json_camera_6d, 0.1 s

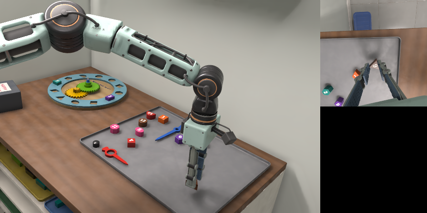R 94 190 905, -7 88 47, -50 38 -78, 29. Base. Camera 639, 8 -88 -46
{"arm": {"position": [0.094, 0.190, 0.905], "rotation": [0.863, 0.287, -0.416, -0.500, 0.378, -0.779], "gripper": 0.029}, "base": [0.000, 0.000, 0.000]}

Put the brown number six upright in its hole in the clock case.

{"arm": {"position": [0.059, 0.162, 0.931], "rotation": [0.856, 0.296, -0.424, -0.512, 0.368, -0.776], "gripper": 0.000}, "base": [0.000, 0.000, 0.000]}
